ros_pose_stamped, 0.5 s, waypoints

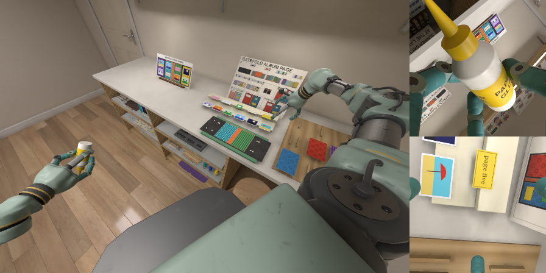R 427 -715 114, 35 5 -94, 13 -99 -1, 126, tips 0 -71 147, 61 35 147, -61 35 147. L 541 205 192, 81 -51 -29, 58 78 25, 34, tips 0 35 147, 18 -9 144, -15 -12 144. Base. Head -29 49. Camera 93 -39 611, 58 -31 -75, -48 -88 0
right_pose: {position: {x: 0.4270, y: -0.7153, z: 0.1141}, orientation: {x: -0.982, y: -0.063, z: -0.177, w: 0.015}}
right_gripper: {position: 0.1260}
right_thumb: {thumb_x: 0.0000, thumb_y: -0.0711, thumb_z: 0.1469}
right_index: {index_x: 0.0615, index_y: 0.0355, index_z: 0.1468}
right_middle: {middle_x: -0.0614, middle_y: 0.0354, middle_z: 0.1467}
left_pose: {position: {x: 0.5411, y: 0.2055, z: 0.1916}, orientation: {x: 0.322, y: 0.737, z: -0.086, w: 0.588}}
left_gripper: {position: 0.0338}
left_thumb: {thumb_x: 0.0000, thumb_y: 0.0352, thumb_z: 0.1466}
left_index: {index_x: 0.0185, index_y: -0.0086, index_z: 0.1445}
left_middle: {middle_x: -0.0149, middle_y: -0.0120, middle_z: 0.1442}
base: {forward: 0.0000, left: 0.0000, turn_left: 0.000}
head: {pan: -0.498, tilt: 0.850}

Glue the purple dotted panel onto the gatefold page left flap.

right_pose: {position: {x: 0.3450, y: -0.7358, z: 0.0860}, orientation: {x: -0.901, y: -0.414, z: -0.127, w: -0.018}}
right_gripper: {position: 0.1269}
right_index: {index_x: 0.0618, index_y: 0.0357, index_z: 0.1468}
right_middle: {middle_x: -0.0618, middle_y: 0.0356, middle_z: 0.1466}
left_pose: {position: {x: 0.5412, y: 0.2056, z: 0.1917}, orientation: {x: 0.322, y: 0.737, z: -0.086, w: 0.588}}
left_gripper: {position: 0.0191}
left_thumb: {thumb_x: 0.0000, thumb_y: 0.0102, thumb_z: 0.1375}
left_index: {index_x: 0.0154, index_y: 0.0023, index_z: 0.1405}
left_middle: {middle_x: -0.0099, middle_y: 0.0059, middle_z: 0.1375}
